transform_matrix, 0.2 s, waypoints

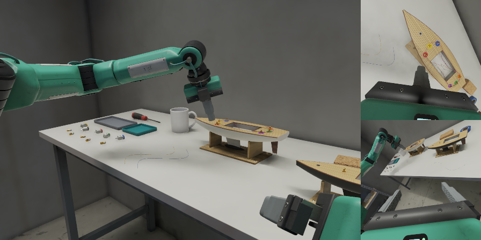R 608 -66 975, -2 90 -43, 89 -18 -42, 110. L 557 594 933, 26 20 -94, 96 -9 25, 0. Camera 477 -300 1153, -2 97 -25, 100 1 -4
right matrix: 0.454 0.891 -0.016 0.608 0.392 -0.183 0.902 -0.066 0.800 -0.416 -0.432 0.975; gripper: 0.110
left matrix: 0.036 0.965 0.260 0.557 0.975 -0.091 0.203 0.594 0.219 0.246 -0.944 0.933; gripper: 0.000

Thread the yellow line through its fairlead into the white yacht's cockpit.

right matrix: 0.453 0.891 -0.016 0.609 0.391 -0.183 0.902 -0.066 0.801 -0.415 -0.432 0.975
left matrix: 0.672 0.689 0.274 0.475 0.646 -0.725 0.240 0.587 0.364 0.015 -0.931 0.927
